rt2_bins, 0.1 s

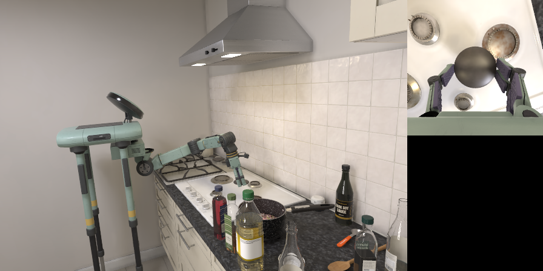R 692 -465 1006, 24 -9 -97, -34 -94 0, 84. Base. Camera 98 -1693 1524, 30 94 -18, 95 -32 -6

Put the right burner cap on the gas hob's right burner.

0 123 113 128 128 127 124 87 128 128 128
